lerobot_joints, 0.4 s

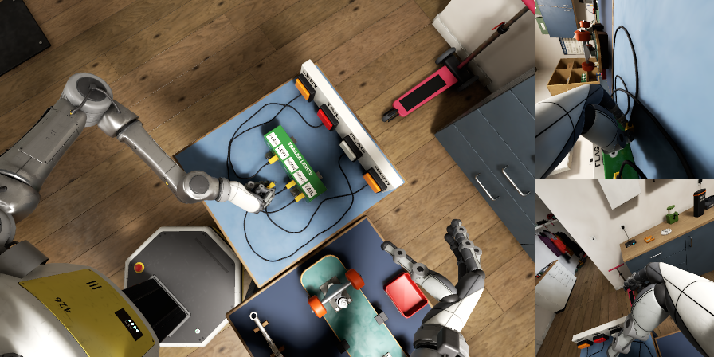R joints 40 70 2 107 -105 76 -91, 623 -300 445, 37 76 -54, 83 -53 -17, 104, tips 9 -10 133, 25 112 135, 7 113 135, -11 113 131. L joints 49 40 -92 114 -20 -41 20, 544 -23 16, 79 -6 -61, 8 100 0, 0, tips 17 -40 133, 17 -63 135, 7 -48 69, -11 -45 61. Torso joints 769. Camera 453 -117 1004, 11 11 -99, 71 -71 -1
{"right_j1.pos": 40.0, "right_j2.pos": 69.6, "right_j3.pos": 2.2, "right_j4.pos": 107.2, "right_j5.pos": -105.3, "right_j6.pos": 76.2, "right_j7.pos": -90.5, "right_grip.pos": 100, "right_thumb_x.pos": 8.8, "right_thumb_y.pos": -9.9, "right_thumb_z.pos": 133.1, "right_index_x.pos": 24.9, "right_index_y.pos": 112.2, "right_index_z.pos": 134.9, "right_middle_x.pos": 6.5, "right_middle_y.pos": 112.7, "right_middle_z.pos": 135.4, "right_ring_x.pos": -11.4, "right_ring_y.pos": 113.1, "right_ring_z.pos": 131.4, "left_j1.pos": 48.7, "left_j2.pos": 40.4, "left_j3.pos": -92.1, "left_j4.pos": 113.9, "left_j5.pos": -19.8, "left_j6.pos": -41.4, "left_j7.pos": 20.1, "left_grip.pos": 0, "left_thumb_x.pos": 16.8, "left_thumb_y.pos": -39.6, "left_thumb_z.pos": 133.1, "left_index_x.pos": 17.2, "left_index_y.pos": -62.9, "left_index_z.pos": 134.5, "left_middle_x.pos": 7.0, "left_middle_y.pos": -48.1, "left_middle_z.pos": 69.4, "left_ring_x.pos": -10.7, "left_ring_y.pos": -45.3, "left_ring_z.pos": 61.0, "t1.pos": 769.5}

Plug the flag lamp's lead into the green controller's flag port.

{"right_j1.pos": 39.9, "right_j2.pos": 69.6, "right_j3.pos": 2.3, "right_j4.pos": 107.2, "right_j5.pos": -105.3, "right_j6.pos": 76.2, "right_j7.pos": -90.6, "right_grip.pos": 100, "right_thumb_x.pos": 8.8, "right_thumb_y.pos": -9.9, "right_thumb_z.pos": 133.1, "right_index_x.pos": 24.9, "right_index_y.pos": 112.2, "right_index_z.pos": 134.9, "right_middle_x.pos": 6.5, "right_middle_y.pos": 112.7, "right_middle_z.pos": 135.4, "right_ring_x.pos": -11.4, "right_ring_y.pos": 113.0, "right_ring_z.pos": 131.4, "left_j1.pos": 52.1, "left_j2.pos": 44.1, "left_j3.pos": -93.0, "left_j4.pos": 118.1, "left_j5.pos": -17.3, "left_j6.pos": -41.6, "left_j7.pos": 20.6, "left_grip.pos": 0, "left_thumb_x.pos": 20.9, "left_thumb_y.pos": -74.7, "left_thumb_z.pos": 115.1, "left_index_x.pos": 24.2, "left_index_y.pos": -28.7, "left_index_z.pos": 116.2, "left_middle_x.pos": 6.9, "left_middle_y.pos": -49.0, "left_middle_z.pos": 67.4, "left_ring_x.pos": -10.7, "left_ring_y.pos": -45.5, "left_ring_z.pos": 60.2, "t1.pos": 770.0}
